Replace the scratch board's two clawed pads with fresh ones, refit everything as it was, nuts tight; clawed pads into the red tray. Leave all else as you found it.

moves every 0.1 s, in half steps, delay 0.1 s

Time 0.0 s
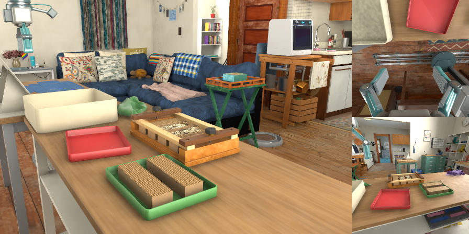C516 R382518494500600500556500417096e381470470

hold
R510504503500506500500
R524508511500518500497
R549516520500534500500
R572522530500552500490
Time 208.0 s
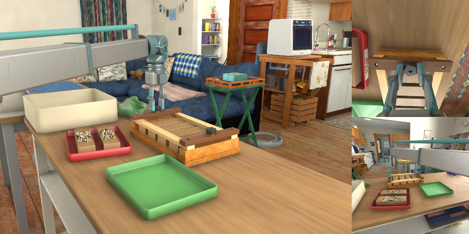C516 R481571534500600500584500554030e470516511

R499500497500636500500
R499500497500638500500
R498500499498638499500
R498500499498638499500
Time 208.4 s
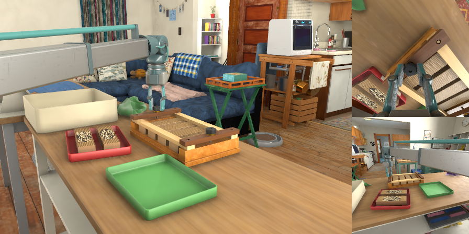C516 R481571534500600500597500475030e470516511

R498500499500636500500
R498500499500636500500
R498500499500636500500
R498500499500638500500
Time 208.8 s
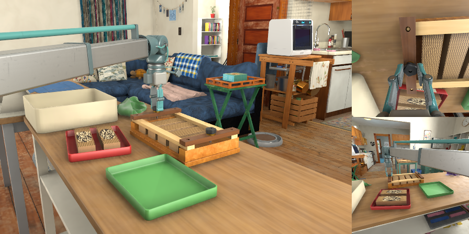C516 R481571534500600500537500407030e470516511

R498500499500638500500
R498500499500638500500
R498500499500636500500
R497500501500636500500
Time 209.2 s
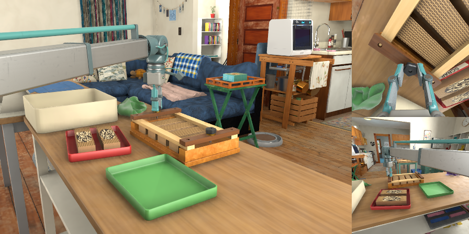C516 R481571533500600500456500410030e470516511

R497500501500636500500
R497500501500638500500
R499500502500634500500
R499500502500614500500
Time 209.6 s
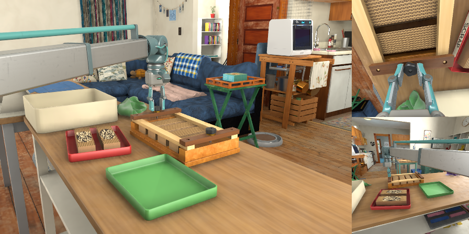C516 R481571533500600500408500462030e470516511

R499500502500588500500
R499500502500552500500
R499500502500526500500
hold
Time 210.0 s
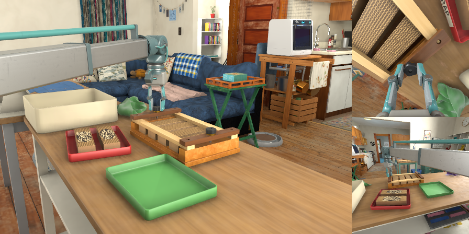C516 R481571533500600500402500519030e470516511

hold
hold
R500500500500496500510
R500500500500490500500
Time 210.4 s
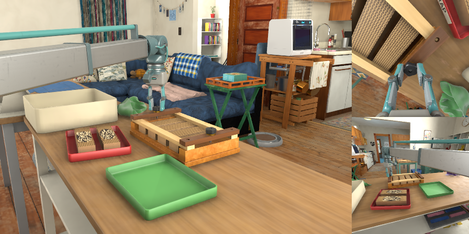C516 R481571533500600500403500523030e470516511

R500500500500472500500
R499500502500448500500
R500500500500414500500
R500500500500388500500
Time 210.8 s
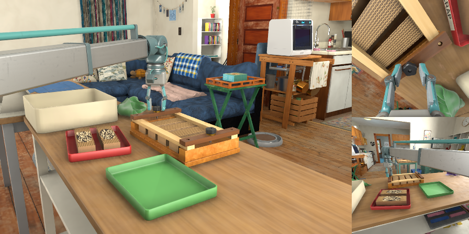C516 R481571533500600500400500503040e470516511

R500500500500372500500
R500500500499366502500
R500500500499364502500
R500500500500364500500
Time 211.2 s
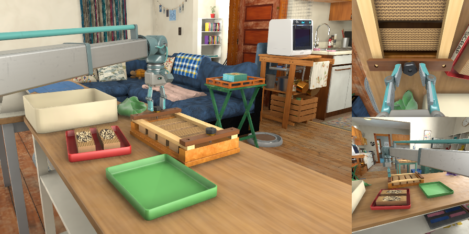C516 R481571533500600500426500433040e470516511

R500500500500364500500
R500500500500364500500
R502500501500362500500
R500500500500362500500
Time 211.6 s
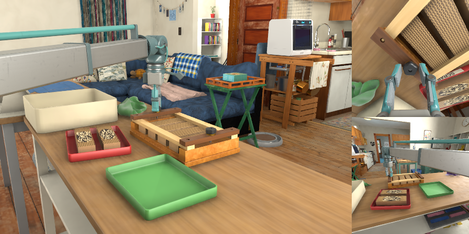C516 R481571533500600500500500400040e470516511

R500500500500364500500
R500500500500364500500
R500500500500364500500
R500500500500364500500
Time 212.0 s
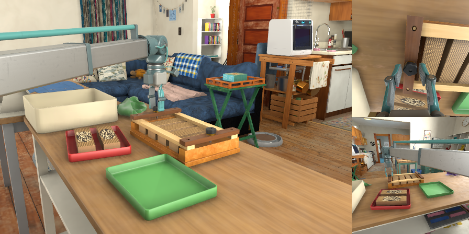C516 R481571533500600500574500433040e470516511

R500500500500364500500
R500500500500364500500
R500500500500364500500
R500500500500364500500
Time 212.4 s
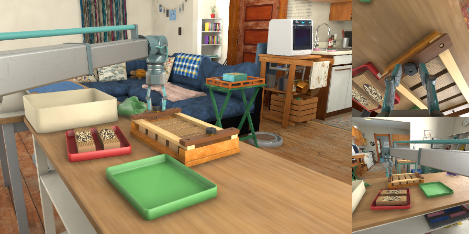C516 R481572533500600500600500509040e470516511

R500500500500364500500
R500500500500362500500
R500500500500362500500
R500500500500364500500
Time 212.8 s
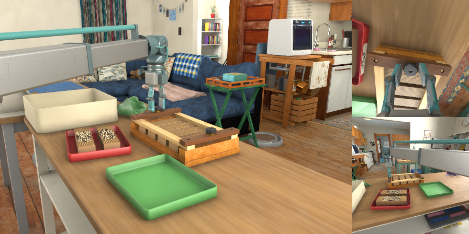C516 R481572533500600500561500580040e470516511

R500500500500364500500
R500500500500364500500
R500500500500364500500
R500500500500368500500
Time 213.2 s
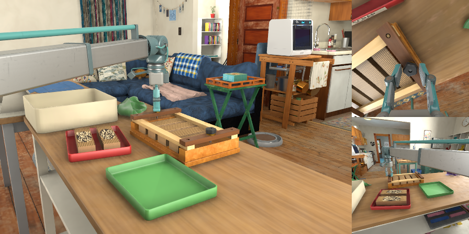C516 R481571533500600500482500598040e470516511

R500500500500386500500
R500500500500416500487
R500500500500470500500
R500500500500524500500
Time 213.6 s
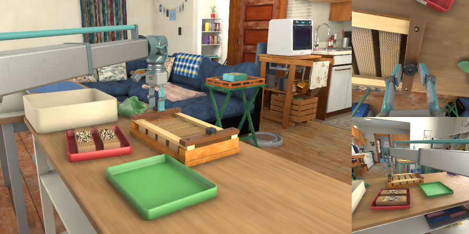C516 R481572533500600500427500568040e470516511

R500500500500578500500
R500500500500612500500
R500500500500630500500
R500500500501634498500
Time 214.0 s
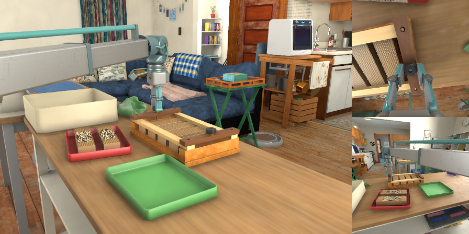C516 R481572533500600500465500594030e470516511

R500500500501636498495
R500500500500638500500
R500500500500638500500
R500500500500638500500
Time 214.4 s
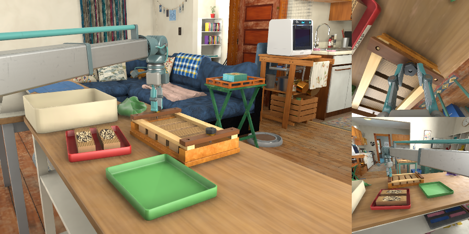C516 R481572533500600500546500589030e470516511

R500500500500636500500
R500500500500636500500
R500500500500636500500
R500500500500638500500
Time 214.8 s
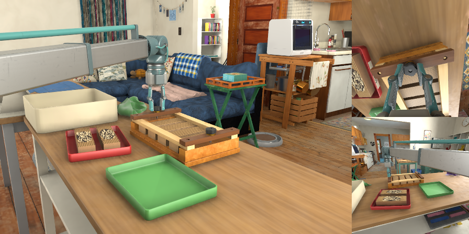C516 R481572533500600500599500516030e470516511

R500500500500638500500
R498500499500638500500
R498500499500636500500
R498500499500636500500
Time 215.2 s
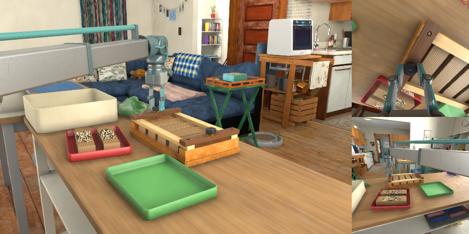C516 R481572533500600500584500446030e470516511

R498500499500638500500
R498500499500638500500
R498500499500638500500
R498500499500636500500
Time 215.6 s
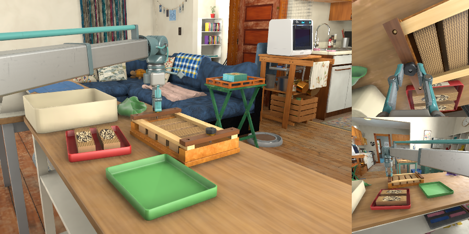C516 R481572533500600500517500401030e470516511

R498500499500636500500
R498500499500636500500
R500500500500638500500
R500500500500638500500
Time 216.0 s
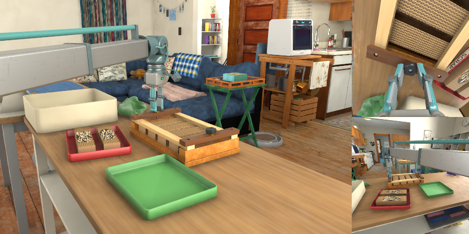C516 R481572533500600500439500421030e470516511

R500500500500638500500
R500500500500634500500
R500500500500614500500
R500500500500588500500
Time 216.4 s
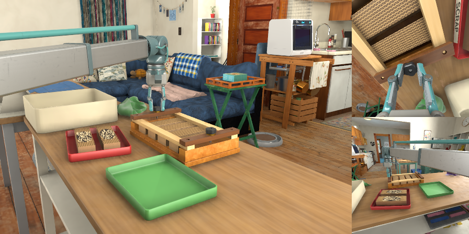C516 R481572533500600500400500491030e470516511

R500500500500552500500
hold
hold
R500500500500502500500
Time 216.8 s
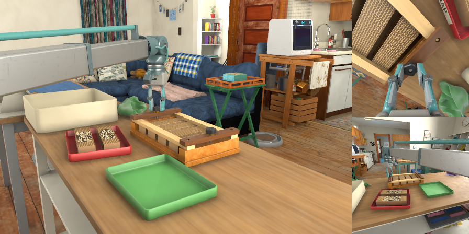C516 R481572533500600500402500522030e470516511

hold
hold
R500500500500498500510
R500500500500492500500
R500500500500472500500
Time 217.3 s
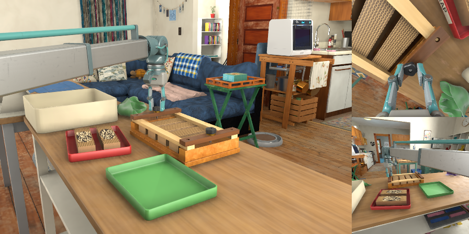C516 R481572533500600500402500522030e470516511

R500500500500448500500
R500500500500416500500
R500500500500390500500
R500498500500374500500
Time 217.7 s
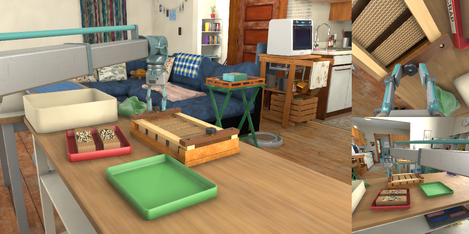C516 R481572533500600500400500495040e470516511

R500498500500368500500
R500500500500366500500
R500500500500366500500
R500500500500366500500
